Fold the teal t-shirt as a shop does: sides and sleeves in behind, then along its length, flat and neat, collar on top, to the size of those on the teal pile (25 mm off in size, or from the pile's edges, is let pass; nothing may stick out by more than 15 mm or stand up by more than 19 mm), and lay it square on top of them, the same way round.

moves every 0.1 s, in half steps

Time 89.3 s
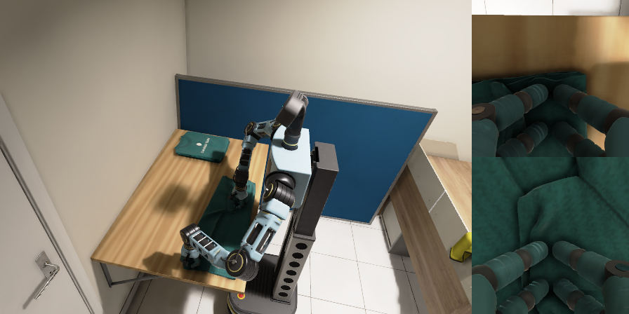C538 R528807531500600500427500569003t519490631i519510631m481510631r481491631e544725601 L472807438500600500402500518004t518510631i519490631m481490631r481510631e525726389

L478500504
L478498504
L480498504
L484500503
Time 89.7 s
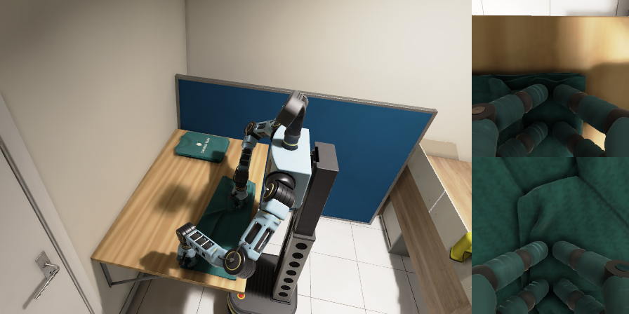C538 R528807531500600500427500569003t519490631i519510631m481510631r481491631e544725601 L468807439500600500402500518004t518510631i519490631m481490631r481510631e522728391

L490500501
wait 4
Lt501500500
hold
hold
hold
R498498504
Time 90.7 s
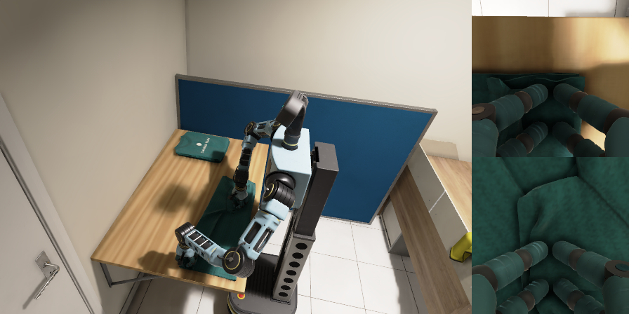C538 R528807531500600500427500569003t519490631i519510631m481510631r481491631e544725601 L467807439500600500402500518004t519510631i519490631m481490631r481510631e522728392

R493500507
R489500513
R487500515 Lt499500500
R487500517
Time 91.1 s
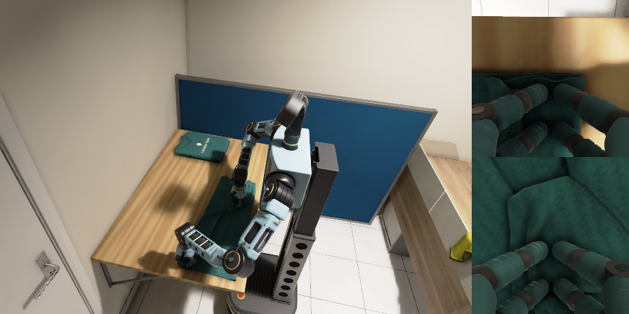C538 R526807533500600499427500568003t519490631i519510631m481510631r481490631e545724602 L467807439500600500402500518004t519510631i519490631m481490631r481510631e522728392

R485500517
R484500519e496486506 Li500500501
R482500519
R485500517
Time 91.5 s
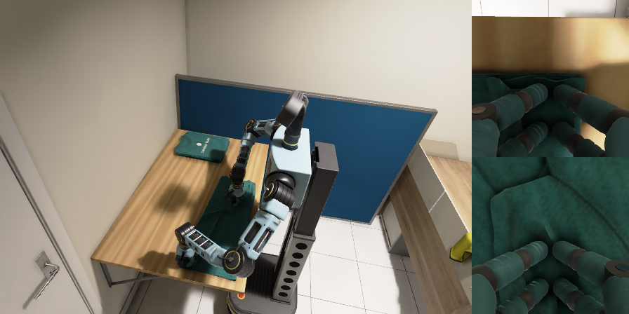C538 R523807536500600500427500569003t519490631i519510631m481510631r481490631e544722603 L466807439500600500402500518004t518510631i519490632m481490631r481510631e522728392

R485498515
R487498515
R489500513
Li500500499
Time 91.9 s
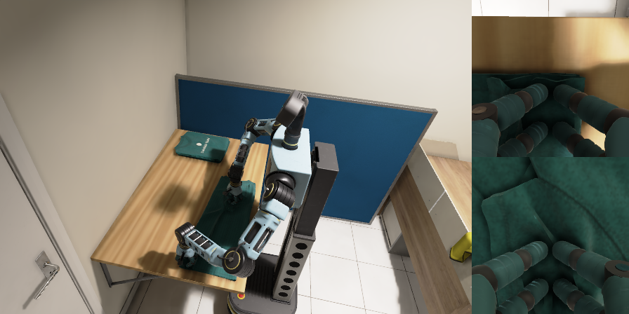C538 R520807538500600499427500569003t519490631i519510631m481510631r481490631e545721604 L467807439500600500402500518004t518510631i519490632m481490631r481510631e522728392

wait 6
Lt501500500
hold
R502488502500496500500 L502492500
R502466502500490500500 L502480500
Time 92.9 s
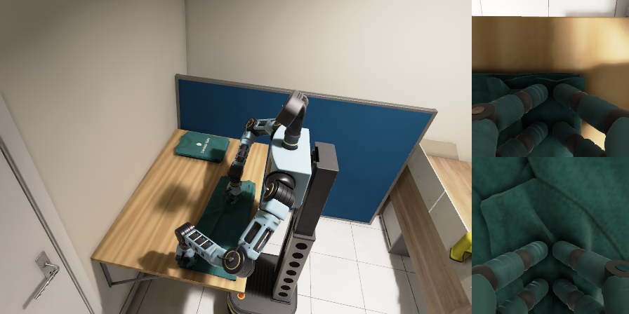C538 R520806539500600499427500568003t519490631i519510631m481510631r481490631e545721604 L467807439500600500402500518004t519510631i519490631m481490631r481510631e522728392

R500446500500482500500 L502466500
R500440500500474500500 L502454500500498500500t499500500
R500444502502466500500 L502448502500494500500
R496448502500460500500 L503446508500486500500
